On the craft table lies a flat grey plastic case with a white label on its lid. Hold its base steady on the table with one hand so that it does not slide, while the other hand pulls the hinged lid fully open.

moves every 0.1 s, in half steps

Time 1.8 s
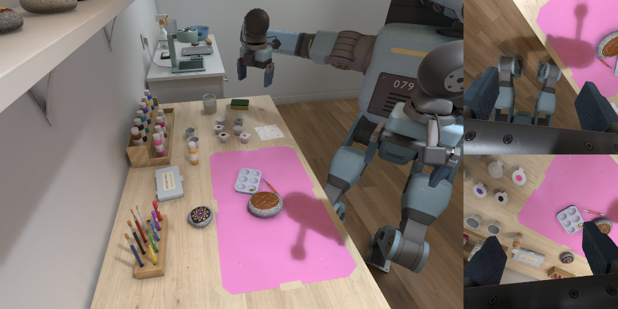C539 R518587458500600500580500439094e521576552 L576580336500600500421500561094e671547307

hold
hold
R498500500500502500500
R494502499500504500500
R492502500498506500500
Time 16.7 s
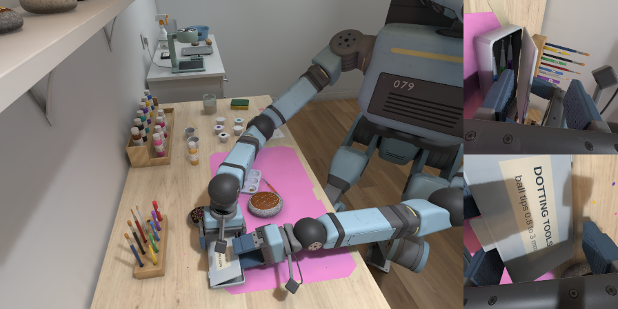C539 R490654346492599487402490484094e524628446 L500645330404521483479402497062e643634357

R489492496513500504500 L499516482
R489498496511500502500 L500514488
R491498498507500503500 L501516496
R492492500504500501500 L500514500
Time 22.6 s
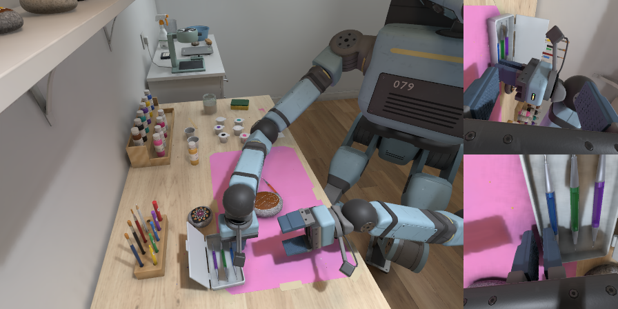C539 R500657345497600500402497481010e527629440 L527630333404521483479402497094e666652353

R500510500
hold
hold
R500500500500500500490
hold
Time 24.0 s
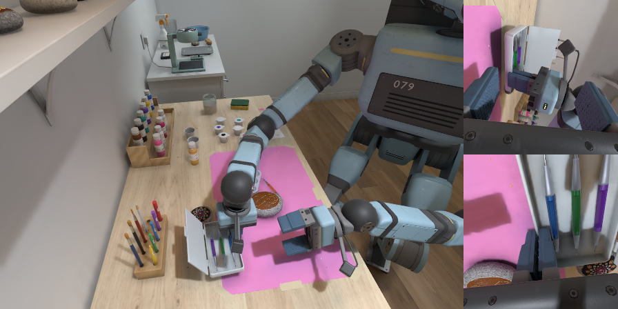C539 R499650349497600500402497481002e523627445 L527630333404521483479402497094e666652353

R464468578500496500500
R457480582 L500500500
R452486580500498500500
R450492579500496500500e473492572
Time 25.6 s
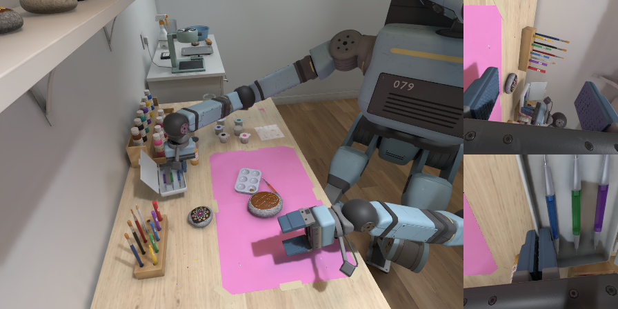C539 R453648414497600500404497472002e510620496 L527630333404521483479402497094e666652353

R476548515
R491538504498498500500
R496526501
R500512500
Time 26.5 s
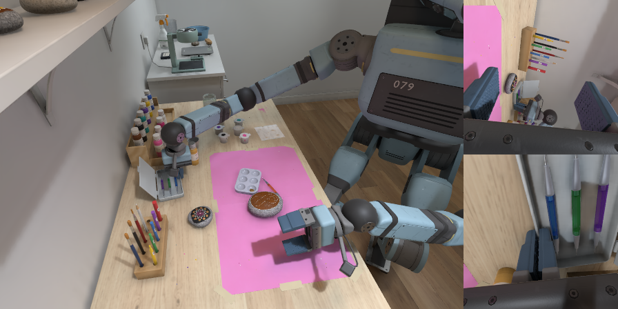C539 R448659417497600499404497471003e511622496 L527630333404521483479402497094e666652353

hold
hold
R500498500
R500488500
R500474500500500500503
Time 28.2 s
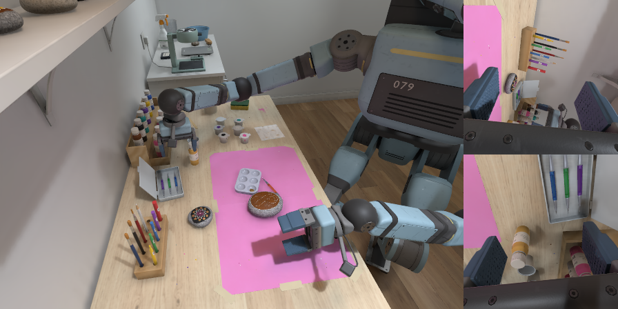C539 R452630418497600500404497471093e507612498 L527630333404521483479402497094e666652353

hold
hold
hold
hold
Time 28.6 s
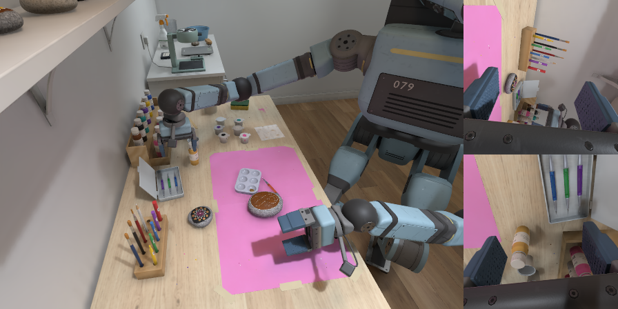C539 R452630418497600500404497471093e507612498 L527630333404521483479402497094e666652353

done
